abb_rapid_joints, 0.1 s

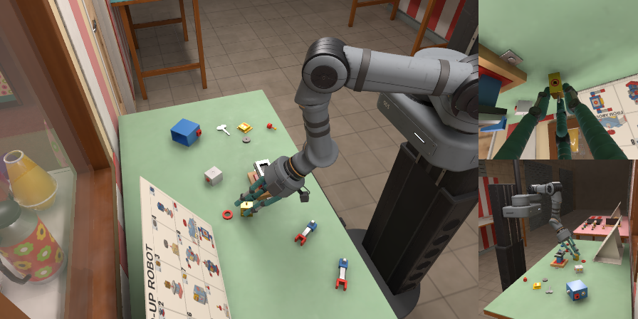R joints -71 103 81 112 152 62 129, 523 -56 41, 62 -20 -76, -10 94 -33, 29. Torso joints 913. Base. Camera 697 568 881, -18 -69 -71, -96 28 -3
MoveAbsJ [-70.9,103.1,80.9,112.1,151.9,62.1,128.9], vmax, fine, tool0;
g_MoveTo 28.5;
Set_torso [913.4];
Set_base [0.0,0.0,0.0];

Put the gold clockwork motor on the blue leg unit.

MoveAbsJ [-71.0,103.2,79.4,113.5,151.9,62.0,129.0], vmax, fine, tool0;
g_MoveTo 0.0;
Set_base [0.0,0.2,0.0];
